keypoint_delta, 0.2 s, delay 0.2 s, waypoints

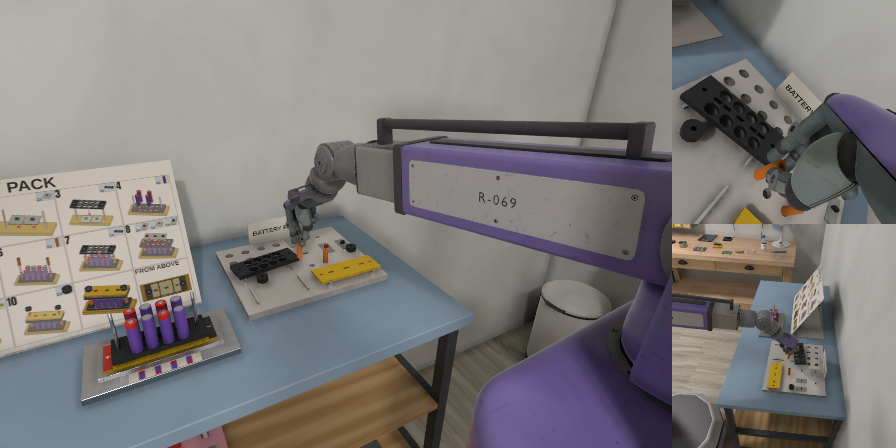R -78 401 782, 0 100 1, -62 -1 78, 2, tips 16 39 122, 24 56 121, 7 56 123, -8 29 71, -16 30 61. Base. Camera 1317, 0 42 91, 100 0 0

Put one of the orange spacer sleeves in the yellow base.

R431474432497500501503501494t501511496i499495499m499493497r500499495l500500497 B500499500
